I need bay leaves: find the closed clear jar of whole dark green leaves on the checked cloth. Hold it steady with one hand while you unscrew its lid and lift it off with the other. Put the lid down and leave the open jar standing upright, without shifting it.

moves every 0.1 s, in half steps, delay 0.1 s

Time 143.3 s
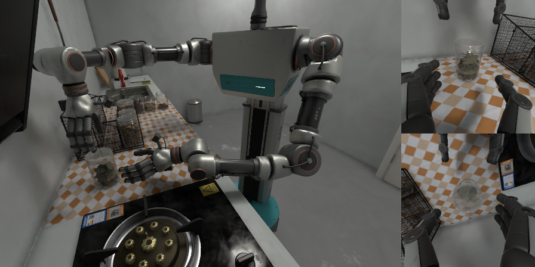C528 R410570381500600500512500401107t500437645i523561647m500561647r477561647e424515463 L436596381401516499499500600107t500563645i523438647m500438647r477438647e577593375

R498512499i500499500m500499500r500499500 L460506497t500495500i500502500m500502500r500502500
R497522500t500514502i500494501m500494501r500494501 L434510498t500486501i500507501m500507501r500507501
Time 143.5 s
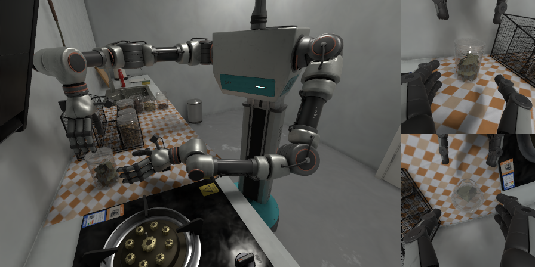C528 R410571381500600500512500401104t500439645i523560647m500560647r477560647e424515463 L432597381401516499499500600103t500561645i523440647m500440647r477440647e573591375

R497528500t500501500i500500499m500500499r500500499 L418514499t500499500i500501500m500501500r500501500
R497532500t500509502i500495501m500495501r500495501 L420514497t500492501i500506501m500506501r500506501
